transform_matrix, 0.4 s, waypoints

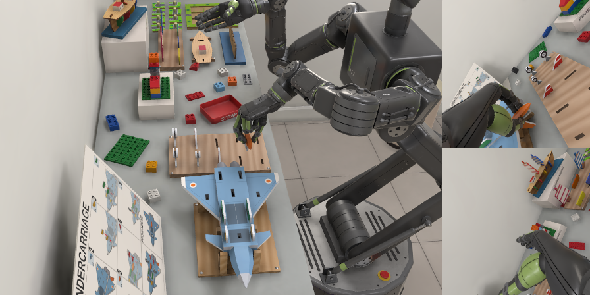R 507 -232 344, 73 68 2, 63 -66 -40, 96, tips 15 -12 123, 21 106 124, 4 106 125, -13 107 122, -28 104 102. L 459 126 150, 14 24 -96, -99 8 -12, 13, tips 15 -33 124, 23 -61 125, 6 -60 126, -10 -41 57, -21 -40 52. Base. Camera 743 1230 1081, -14 -75 -65, -99 17 2
right matrix: 0.260 0.633 0.729 0.507 -0.309 -0.660 0.684 -0.232 0.915 -0.403 0.024 0.344; gripper: 0.096; thumb: 0.015 -0.012 0.123; index: 0.021 0.106 0.124; middle: 0.004 0.106 0.125; ring: -0.013 0.107 0.122; little: -0.028 0.104 0.102
left matrix: -0.046 -0.989 0.141 0.459 -0.968 0.079 0.239 0.126 -0.247 -0.125 -0.961 0.150; gripper: 0.013; thumb: 0.015 -0.033 0.124; index: 0.023 -0.061 0.125; middle: 0.006 -0.060 0.126; ring: -0.010 -0.041 0.057; little: -0.021 -0.040 0.052
base: 0.000 0.000 0.000

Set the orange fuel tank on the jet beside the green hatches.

right matrix: 0.260 0.633 0.730 0.507 -0.309 -0.661 0.684 -0.232 0.915 -0.403 0.024 0.344
left matrix: -0.045 -0.989 0.141 0.503 -0.967 0.078 0.241 0.219 -0.250 -0.126 -0.960 0.164; gripper: 0.000; thumb: 0.016 -0.042 0.122; index: 0.023 -0.057 0.124; middle: 0.006 -0.056 0.124; little: -0.021 -0.040 0.053
base: 0.000 -0.001 0.000
